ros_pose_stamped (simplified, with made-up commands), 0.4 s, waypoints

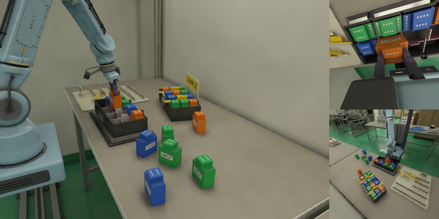R 436 175 138, 16 0 -99, 1 -100 0, 35. Base. Camera 170 -791 441, 44 81 -38, 88 -47 1
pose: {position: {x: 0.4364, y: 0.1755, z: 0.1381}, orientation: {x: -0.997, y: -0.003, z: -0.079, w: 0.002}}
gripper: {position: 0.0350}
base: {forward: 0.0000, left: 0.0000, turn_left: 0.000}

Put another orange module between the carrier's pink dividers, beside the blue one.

pose: {position: {x: 0.4363, y: 0.1757, z: 0.0950}, orientation: {x: -0.997, y: -0.003, z: -0.079, w: 0.002}}
gripper: {position: 0.0253}
base: {forward: 0.0000, left: -0.0001, turn_left: 0.000}
